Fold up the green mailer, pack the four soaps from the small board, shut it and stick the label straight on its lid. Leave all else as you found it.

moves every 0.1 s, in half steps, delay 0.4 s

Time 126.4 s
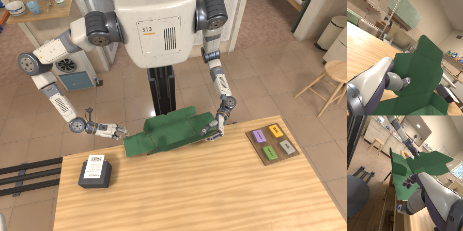C555 R419735384542591499591458498058t515510625i523583626m506584625r490540566l479539560e353638426 L532708368410524464466509593000t521458623i521444626m503454622r488455619l473451609e551679484

Lt488473485i497522489m501505497
Rm500498501 L498502499m500504498
hold
Rm499498500 Lt487473485i498523488
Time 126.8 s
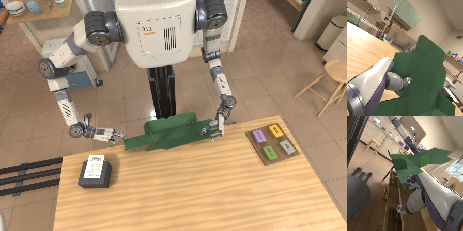C555 R416746386545589498589455497059t515510625i523583626m507585625r490540566l479539560e360650430 L532708368410524464466509593000t522458623i522444626m505455622r488455619l473451609e551679484

R488476493
R463442490e471452506 Lm499503498
R460412490m499499500e465434521
R478396496e464424526
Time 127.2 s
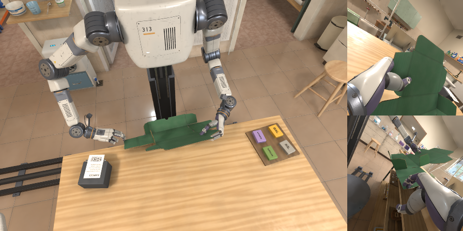C555 R416747386544590498590456497058t515510625i523583626m507584625r490540566l479539560e360650430 L532708368410524465466509593000t522457623i521444626m506454623r488455619l473451609e551679484

R506392495500496507500m500501500e464416516 Lm501506496
R529396487500492517500
R551418481499486524500 Lm500505497
R565440476500484530500 Lm499504498
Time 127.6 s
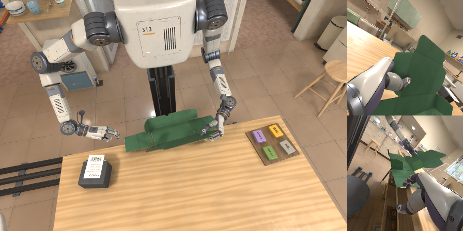C555 R409732384543590498590457497058t515510625i523583626m506583625r490540566l479539560e353638433 L532708368410524464466509593000t521457623i521444626m504453623r488455619l473451609e551679484

R569456476498484533500
R567460480498484533500e501474431 Li498524488m500505497
R563462482498484530500e510530473
R563462482498484530500e520580497
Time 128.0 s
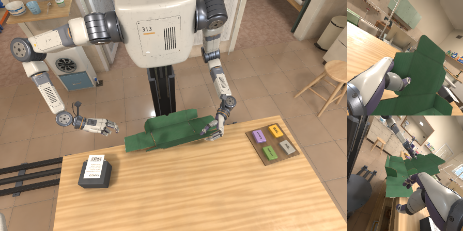C555 R418715381528596501596472505058t515510625i523583626m506583625r490540566l479539560e347620424 L532708368410524464466509593000t521457623i521444626m505453623r488455619l473451609e551679484

R547472483498488526500e522584501
R522486487498496516500
R505498494
hold
